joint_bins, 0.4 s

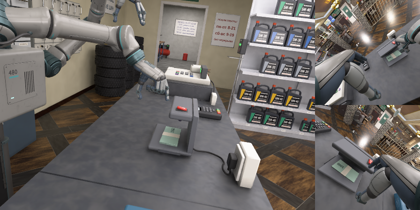R joints 130 13 65 81 -65 -70 84, 614 57 190, 7 6 -100, 99 8 7, 52, tips 15 -1 122, 15 95 120, 6 36 87, -9 31 79, -18 32 70. L joints 152 53 85 88 -25 -139 94, 431 250 437, 0 0 -100, -99 -12 0, 93, tips 15 10 122, 21 -103 119, 4 -105 123, -13 -106 119, -28 -102 98. Torso joints 776. Camera 769 -664 410, -18 93 -32, 97 23 12

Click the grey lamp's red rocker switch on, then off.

119 114 123 100 124 131 110 143 128 128 128 128 128 128 128 128 128 128 128 128 128 128 128 129 128 128 129 129 127 129 255 128 128 128 128 128 128 128 128 128 128 128 128 128 128 128 128
